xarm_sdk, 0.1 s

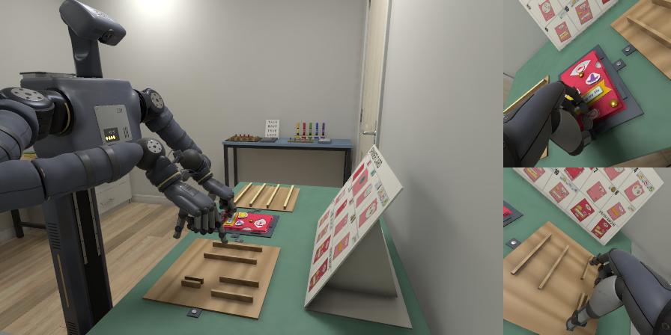R 487 -174 92, 0 0 -100, 100 7 0, 72, tips 15 -12 123, 15 105 124, 6 44 74, -10 40 66, -21 39 60. L 410 117 5, 0 0 -100, -99 -14 0, 1, tips 18 -35 106, 19 -60 108, 7 -43 65, -10 -41 57, -21 -41 52. Camera 798 -727 412, -31 92 -24, 95 31 -2
right.set_servo_cartesian([487.2, -174.2, 91.8, -179.9, 0.0, 94.2])
right.set_gripper_position(638)
right.move_thumb(15.1, -12.5, 122.9)
right.move_index(15.0, 105.1, 123.8)
right.move_middle(6.1, 44.0, 74.0)
right.move_ring(-9.9, 40.4, 65.9)
right.move_little(-21.0, 38.7, 59.7)
left.set_servo_cartesian([410.5, 117.0, 4.9, -179.9, 0.1, -82.0])
left.set_gripper_position(13)
left.move_thumb(17.9, -35.0, 106.4)
left.move_index(18.7, -59.5, 107.6)
left.move_middle(6.6, -43.4, 64.6)
left.move_ring(-9.6, -41.5, 57.3)
left.move_little(-21.4, -40.9, 52.3)

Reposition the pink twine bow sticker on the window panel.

right.set_servo_cartesian([487.2, -174.3, 91.9, -179.9, 0.1, 94.2])
right.move_thumb(15.1, -12.5, 123.1)
right.move_index(15.0, 105.3, 123.8)
right.move_middle(6.7, 43.4, 73.8)
right.move_little(-20.7, 38.6, 59.7)
left.set_servo_cartesian([411.3, 116.6, 10.6, -179.9, 0.1, -83.3])
left.set_gripper_position(0)
left.move_thumb(18.5, -40.0, 104.1)
left.move_index(19.4, -54.7, 105.4)
left.move_middle(6.6, -43.9, 63.7)
left.move_ring(-10.2, -42.0, 56.7)
left.move_little(-21.2, -41.2, 51.9)
